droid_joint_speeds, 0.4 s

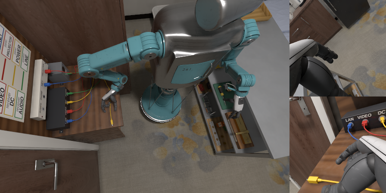R joints -1 77 -92 112 -47 -96 -130, 177 -498 44, 86 -2 -50, -2 -100 0, 34, tips 15 13 124, 15 81 125, 6 44 74. L joints -7 18 -4 143 9 -96 17, 336 239 127, -6 0 -100, -100 0 6, 96, tips 15 12 123, 21 -106 124, 4 -106 125. Torso joints 367. Base. Camera 466 -368 994, -33 12 -94, 21 98 5

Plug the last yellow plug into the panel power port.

[0.10, -0.03, 0.06, -0.10, 0.01, 0.14, -0.08, 0.72, 0.000, 0.012, 0.000, 0.000, -0.013, 0.000, 0.000, 0.000, 0.000, 0.00, 0.00, 0.00, 0.00, 0.00, 0.00, 0.00, 0.00, 0.000, 0.000, 0.000, 0.000, 0.000, 0.000, 0.000, 0.000, 0.000, 0.000, 0.000, 0.000, 0.000]
